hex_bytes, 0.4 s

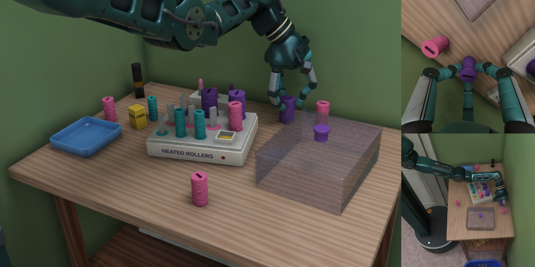R 174 455 951, 6 100 7, -96 4 27, 30, tips 0 -23 153, 21 12 153, -21 12 153. Camera 1309, -3 49 87, 100 5 0

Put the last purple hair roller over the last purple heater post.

7DA7EE62A800800800E4580080080080D805804800800800
